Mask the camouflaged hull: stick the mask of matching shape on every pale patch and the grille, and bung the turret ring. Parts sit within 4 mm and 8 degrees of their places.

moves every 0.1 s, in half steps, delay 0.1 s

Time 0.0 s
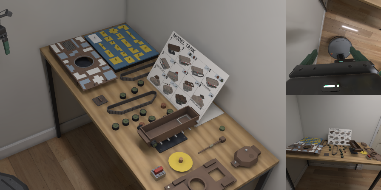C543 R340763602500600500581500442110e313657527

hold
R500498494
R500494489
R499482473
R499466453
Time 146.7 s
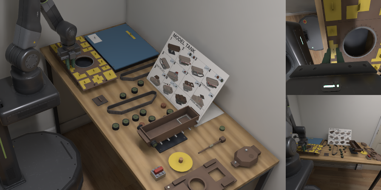C543 R416809629499600501583500555017e390662620

R500494500
R500484500
R505476504
R510470511
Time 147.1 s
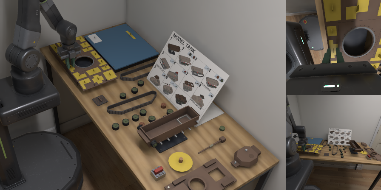C543 R416807629499600501583500555017e389661618

R528472534
R548478557
R568490580
R579496594
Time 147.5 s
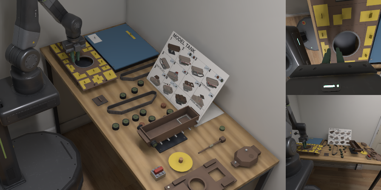C543 R426801641499600501583500555017e390661618

R583500600
R584500598
R584500598
R584500598
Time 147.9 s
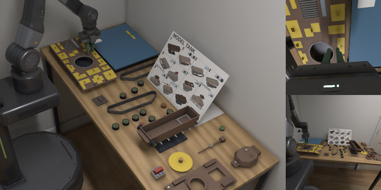C543 R442802660499600501583500555017e398666627

R583500600499500497500
R583498600
R583498600
R584498598
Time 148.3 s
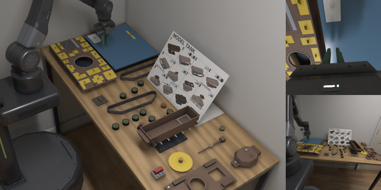C543 R460802681500600500583500555017e408675640

R584498598
R584498598
R584500598
R582502597
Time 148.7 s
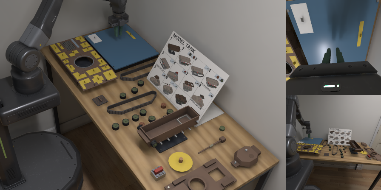C543 R480802705499600500583501555017e420693655

R574510587
R561518572
R541526549501500498500
R522532524
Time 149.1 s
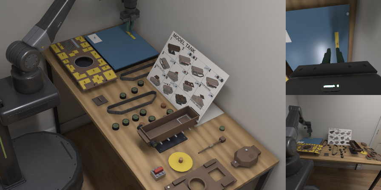C543 R494806721500600500583501555017e429712665

R507532508
R502530501
R498526499
R499518497
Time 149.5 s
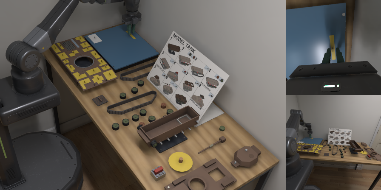C543 R495812722500600500583500555017e430716667

R499508497
hold
hold
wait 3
R497496496
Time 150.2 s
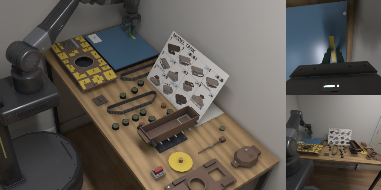C543 R495814722500600500583500555017e430717667

hold
hold
hold
R501498498500500500483
hold
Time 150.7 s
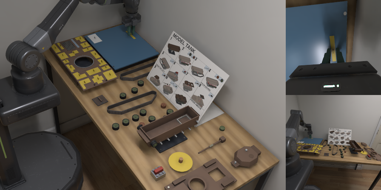C543 R494814722500600500583500555017e430717667

hold
hold
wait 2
R499498497
R495496496
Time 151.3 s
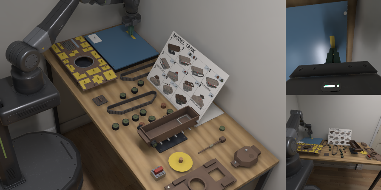C543 R494814722500600500583500555001e430717667

R490494493
R486492491
R486490489
R488492492
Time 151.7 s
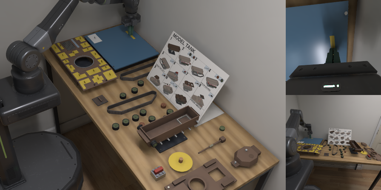C543 R493813721500600500583500555001e429714666

R492496494
R492494494
R493488492
R495478496
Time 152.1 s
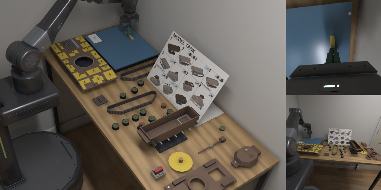C543 R491812720500600500583500555001e428712666

R495468497
R489456495
R473448487
R446454474
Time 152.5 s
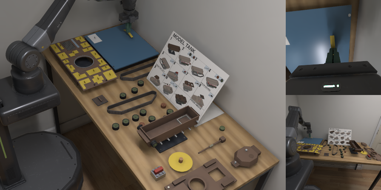C543 R490806720500600500583500555001e426708664

R418468463
R396484452
R387494450
R384498446
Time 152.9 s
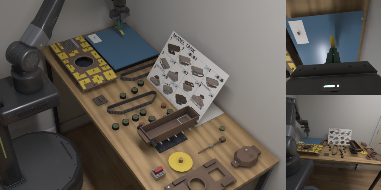C543 R474799713500600500583500555001e416693658

R384498446
R381498447
R383498448
R383498448
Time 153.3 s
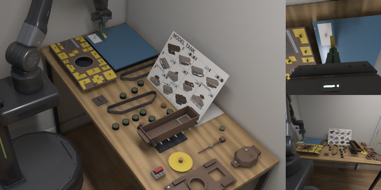C543 R449799702501600500583499555001e402679650

R386500447
R391504450
R405506457
R431510469
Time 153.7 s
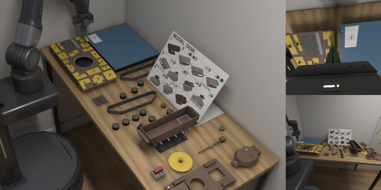C543 R425800691501600500583499555001e389671642

R459514480
R482516491
R495514496
R501510498
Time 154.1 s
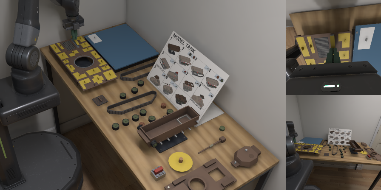C543 R414803686500600500583500555001e384669641

R501506498
R500502500
hold
hold
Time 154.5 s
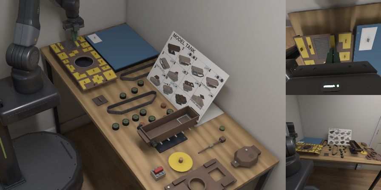C543 R414804687500600500583500555001e385670642

R501506498
R502514496
R500518496
R499518497
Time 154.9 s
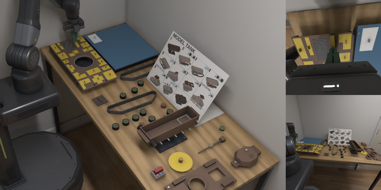C543 R414806686500600500583500555001e385671643

R500514500502500501500
R501508498
hold
hold
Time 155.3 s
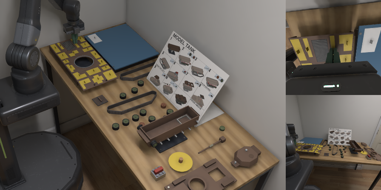C543 R414809687500600501583500555001e386672646

R499502497500500500516
hold
R499500497
hold
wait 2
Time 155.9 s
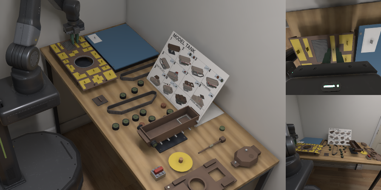C543 R414809686500600500583500555017e386672646

R501498498
R501492498
R501482498
R505474503
R515470510
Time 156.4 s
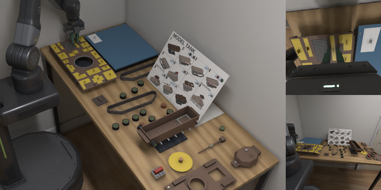C543 R414807687500600500583500555017e385671644

R535472528
R558478546
R577490562
R585500568
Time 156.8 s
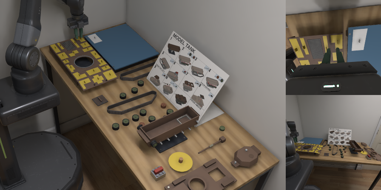C543 R422802692500600500583500555017e388672644

R579512562
R564520551
R541528531
R518532513501500498500
